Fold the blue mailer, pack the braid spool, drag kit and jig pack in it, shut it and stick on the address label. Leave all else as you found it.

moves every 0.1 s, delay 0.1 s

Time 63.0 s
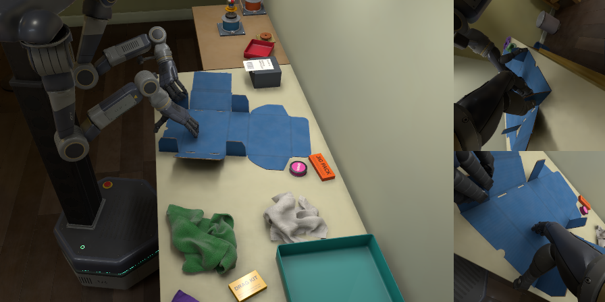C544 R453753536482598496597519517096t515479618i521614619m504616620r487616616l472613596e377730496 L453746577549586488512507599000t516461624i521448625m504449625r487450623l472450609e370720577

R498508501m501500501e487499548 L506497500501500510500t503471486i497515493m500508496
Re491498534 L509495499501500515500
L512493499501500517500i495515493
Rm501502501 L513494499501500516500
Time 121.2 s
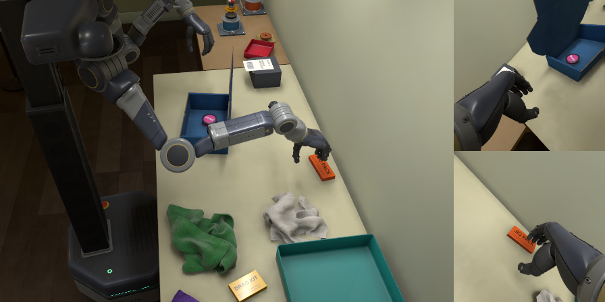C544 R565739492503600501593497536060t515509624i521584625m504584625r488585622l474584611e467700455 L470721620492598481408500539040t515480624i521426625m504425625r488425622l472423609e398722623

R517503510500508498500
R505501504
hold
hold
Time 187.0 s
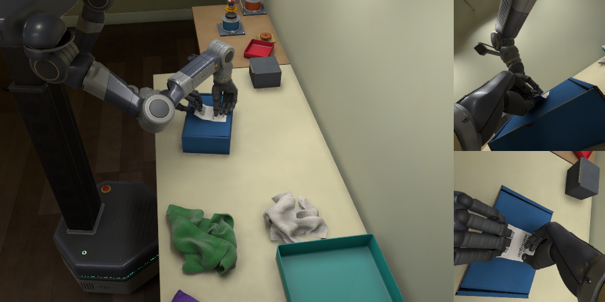C544 R491736544485588454528548583011t515531625i521557624m504557623r487562621l473564609e449691484 L474733544582557495443582504000t514459623i520448624m504447624r488446621l473449610e358723600

Ri501511503m499510504 Lt500501500i500499500m500499500r500499500l500499500
Ri501512503m499511504 Lt500502500i500498500m500498500r500497500l500497500
Ri501512503 Lt500504500i500496500m500496500r500496500l500496500
Ri501513503m499512504 Lt500505500i500495500m500495500r500495500l500495500
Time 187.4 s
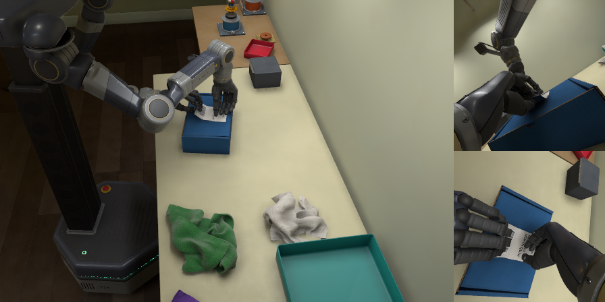C544 R491736543486588454528548583012t515531625i521558624m504558624r487562622l473564609e449691484 L474733544582557495443582504000t514461624i521447625m504446624r488445621l473448610e358723600

Ri501514503m499513504 Lt501507500i500493500m500494500r500494500l500490500
Lt501507500m500495500r500495501l501493500
Ri501515504m499514505 Lt501506500i500496501m500496501l500494500
Lt501504500l499496500
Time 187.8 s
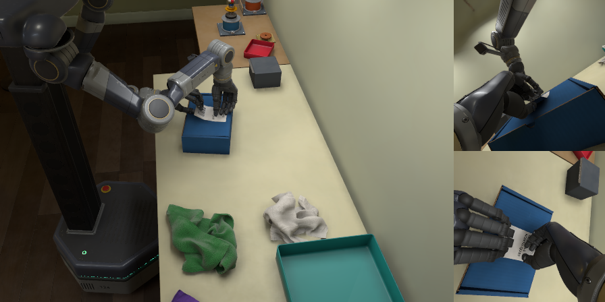C544 R491736543485587454528548583012t515531625i521559624m504559624r487563622l473564609e449691484 L474733544582557495443582504014t514469624i521440625m504440624r488439621l473439610e359723600

Ri501516504m499515505 L498500500
Ri501517503 L494499500500500501500i500499500
L488499500500500502500t501500500
Ri501518503m499516505 L482498500500500504500t500499500
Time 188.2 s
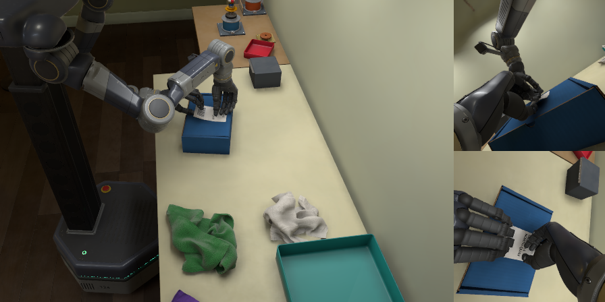C544 R491736543485587454528549583013t515531625i521559625m504559625r487563622l473564609e449690484 L473733544582557495443582504019t516472624i521438626m504438625r488437622l472435610e358723600

Ri501519503m498516505 L477496502500501505500
Rm498517505 L477494512501501505500t500498500
Ri501518503 L483493524501502505500e468479507
R499507499i502518503m499516504 L492492535500506505500t499498500e469477510
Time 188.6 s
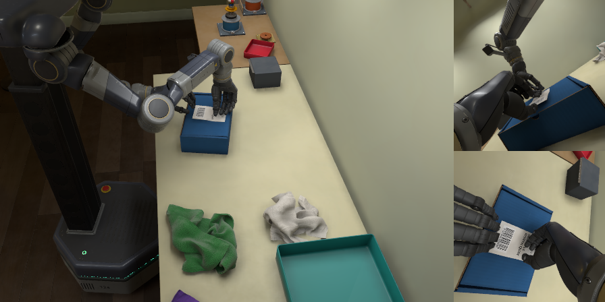C544 R490735543485587454528549583014t515531625i521561625m504561625r487563622l473564609e449690484 L465732546578562495438578505018t516471624i521438625m504438625r488437622l472435610e349718601

R499504499 L499492539500508505500e476481512
L501494526501506503500e490491514
L501497510t500499500e503501516
Le509506518
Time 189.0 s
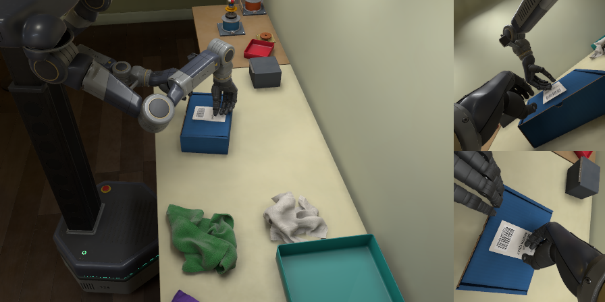C544 R490735543485587453528549582017t515531625i521563626m504564626r487563622l473564609e449690484 L463729559573567488434574511016t515469624i521438625m504438625r488437622l472435610e340710606

R499506500 Le511507518
Rm499512504 L500501500e512507519
Ri501515502 Le513506520
R499504501m499511504 L501500505500501501500t500507500i500493500m500493500r499493500l500493500e509503516
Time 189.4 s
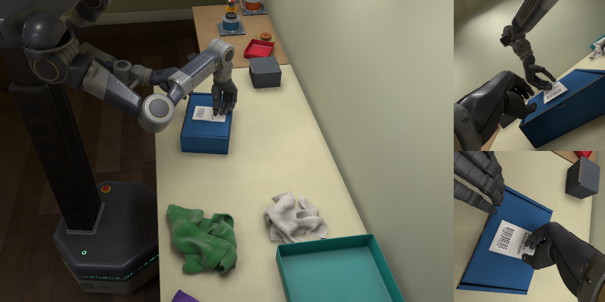C544 R490735543485587453528549582017t515531625i521563626m504564626r487563622l473564609e449690484 L463729560573567488434574512016t515468624i521438625m504438625r488437622l472435610e344713614

R498501501i501514502 L503497516500503503500t500516500i500485500m500485500r500487500l499485500
R498497501m499510503 L505495525501505504500t500523500i500479500m500478500r500482500l499479500
R497496501i501510501m499508502 L505493528501505504500t500526500i500475500m501475500r500477500l500480498e493492508
R493497501m500504501 L506491525501504504500l502487498e510498529
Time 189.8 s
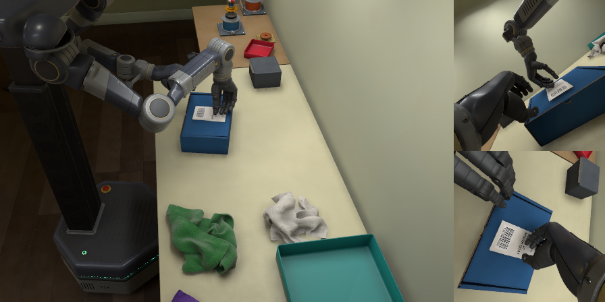C544 R490734543484587453528550582022t515531625i521569627m503568628r487563622l473564609e449690484 L464728566570570486432571515044t515483624i521424626m503423626r488425622l471420610e343712618

R489499501i501502500m500501500 L507491521501503505500r500487499e522500541
R487500500i500497500m501496499 L508492520501502506500l501496499e526500541
R488502500i500495499m501492497 L508491520502502506500r500497500l499497499e527497540
R492505500i499491499m501491497 L510490523502502507500l499498499e532493543
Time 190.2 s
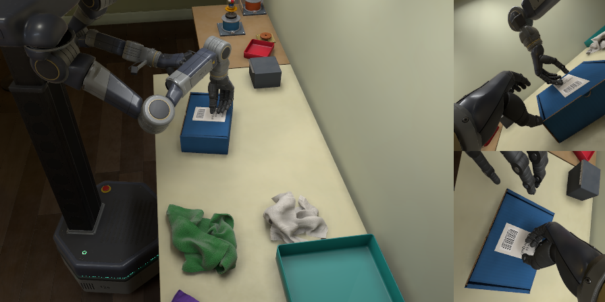C544 R487733543484587453527550582026t515531625i522573627m503571628r487563622l473564609e448691483 L467725576564575483428566520079t515501624i521406626m504406625r488406621l473406608e350711633

R496509499i499491499 L513488526502502508500
R498510499i499493499 L514488528503503509500
R499509499 L515487529503503509500
R498509498 L513487523502502507500l500501500
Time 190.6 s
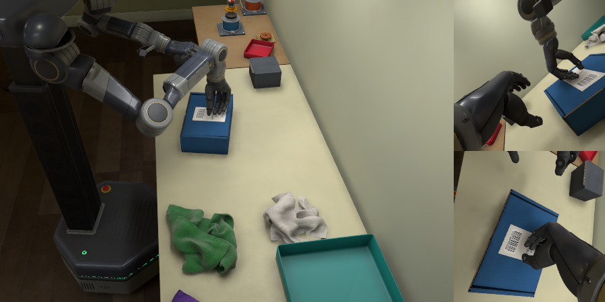C544 R485736544485587453528549582014t515531625i521560625m504560625r487563622l473564609e447693482 L472721587553583483421556525080t515501624i521406626m504406625r488405622l472405607e365705653

R498508496 L507492510
R497503495i500504501m500506503 Ll501501501
R494494495i500506501m500507503
R490490497m500507503
